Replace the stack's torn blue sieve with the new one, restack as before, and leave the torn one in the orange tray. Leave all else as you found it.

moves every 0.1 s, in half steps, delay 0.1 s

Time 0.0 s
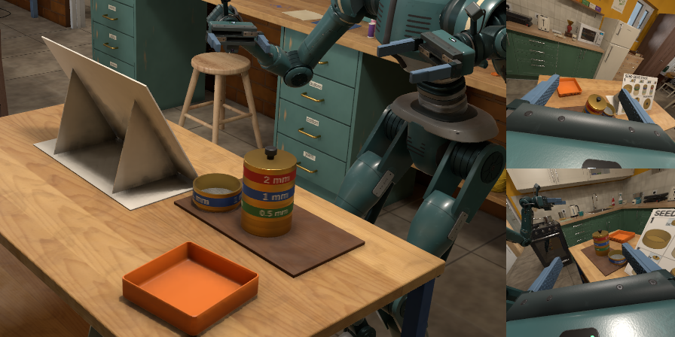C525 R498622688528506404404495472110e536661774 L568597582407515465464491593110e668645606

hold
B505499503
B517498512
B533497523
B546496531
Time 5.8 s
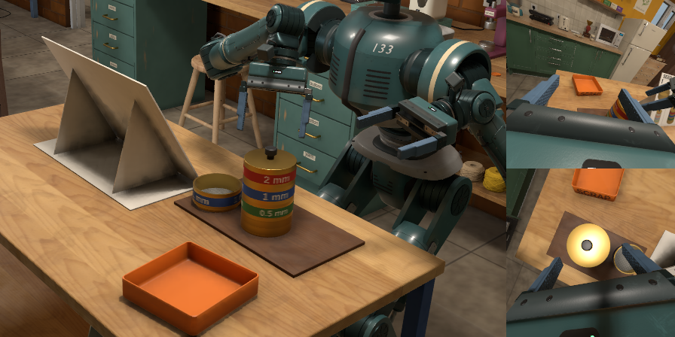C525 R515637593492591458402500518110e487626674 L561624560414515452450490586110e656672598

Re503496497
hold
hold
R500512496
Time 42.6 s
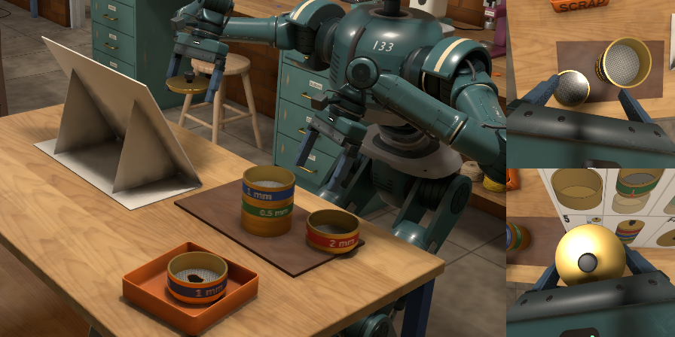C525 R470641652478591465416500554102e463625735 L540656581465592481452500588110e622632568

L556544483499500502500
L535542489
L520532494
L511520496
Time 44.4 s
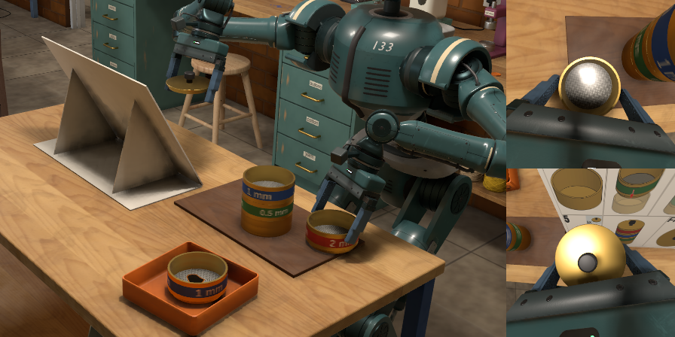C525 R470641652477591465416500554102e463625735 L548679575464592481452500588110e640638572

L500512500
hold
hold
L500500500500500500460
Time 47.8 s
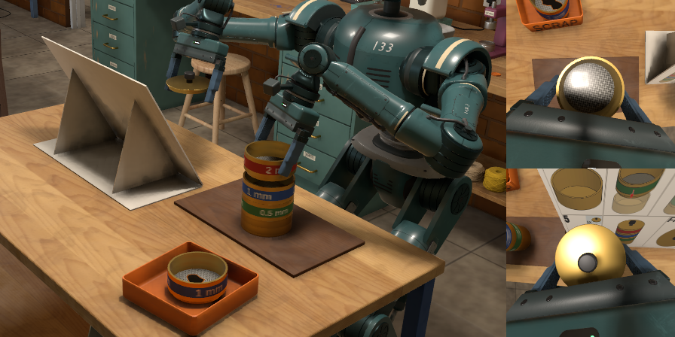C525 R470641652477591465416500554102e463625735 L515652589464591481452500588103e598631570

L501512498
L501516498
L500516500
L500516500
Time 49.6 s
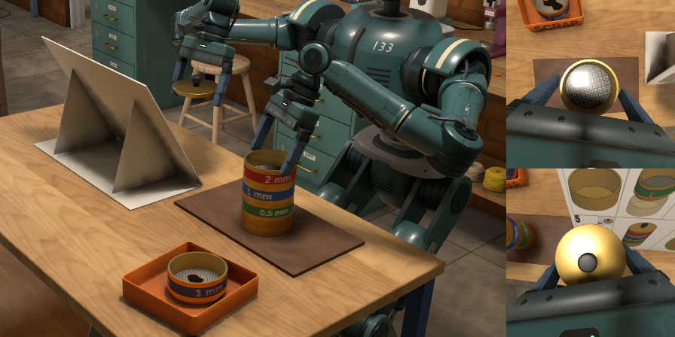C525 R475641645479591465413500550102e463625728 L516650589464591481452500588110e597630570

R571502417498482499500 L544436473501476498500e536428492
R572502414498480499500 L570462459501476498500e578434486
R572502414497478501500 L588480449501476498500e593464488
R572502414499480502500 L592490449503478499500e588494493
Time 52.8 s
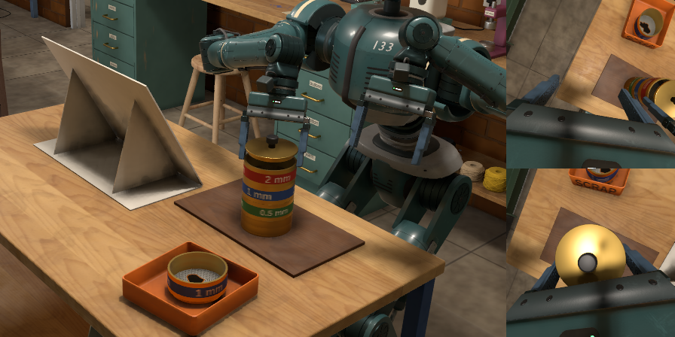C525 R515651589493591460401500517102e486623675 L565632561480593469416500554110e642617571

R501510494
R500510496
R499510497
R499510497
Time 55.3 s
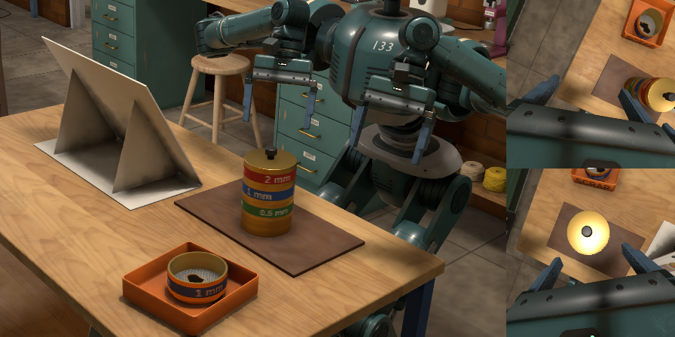C525 R518635601493592461402500518110e483615679 L565632561480593469416500554110e642617571

R509486554504500500500e480474531
R508490543e486484522
R504494530
R501496518
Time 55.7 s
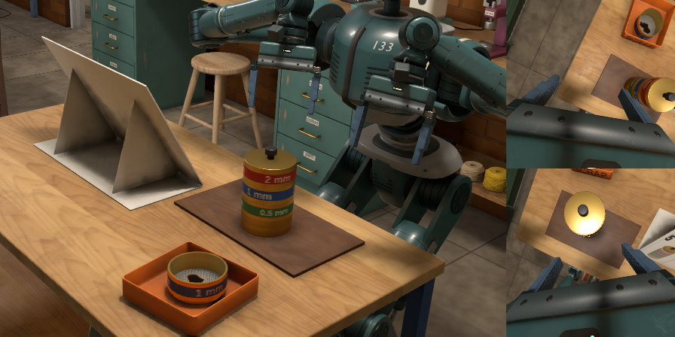C525 R520632613493592463402500518110e478611685 L565632561480593469416500554110e642617571

R501498507
hold
hold
hold
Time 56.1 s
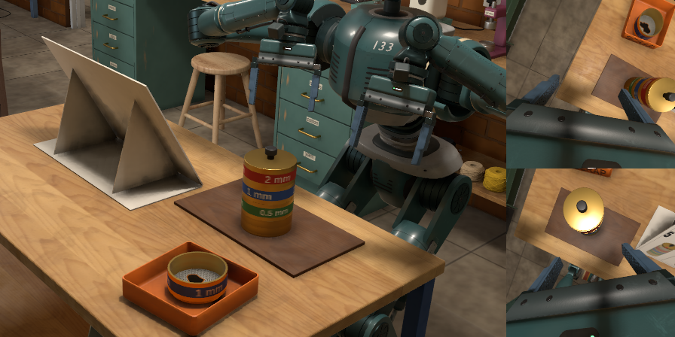C525 R520631615493593463402500518110e478611686 L565632561480593469416500554110e642617571

hold
hold
hold
hold
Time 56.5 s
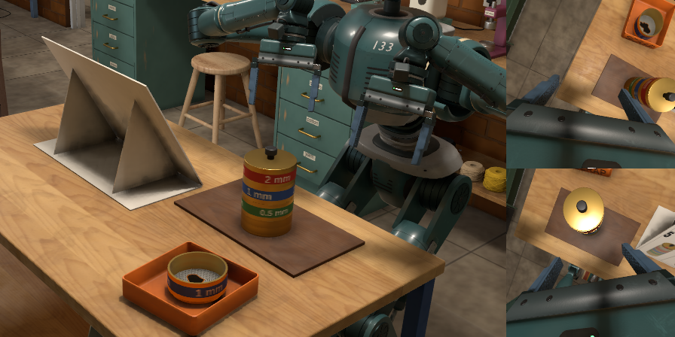C525 R520631615493593463402500518110e478611686 L565632561480593469416500554110e642617571

hold
hold
hold
hold
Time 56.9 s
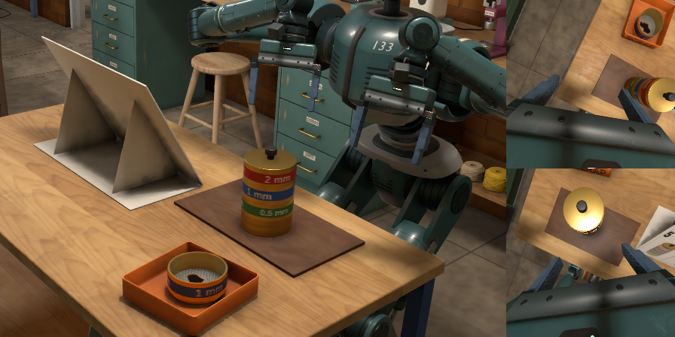C525 R520631615493593463402500518110e478611686 L565632561480593469416500554110e642617571

done
